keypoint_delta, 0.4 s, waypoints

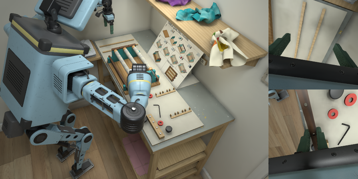R 44 898 814, 0 100 1, 87 0 50, 17. L -167 820 1442, 0 100 0, -45 0 89, 110. Base. Camera 992, 2 71 70, 100 -3 0

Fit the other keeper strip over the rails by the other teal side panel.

R527442566522500501476500500 L500500500 B500500500
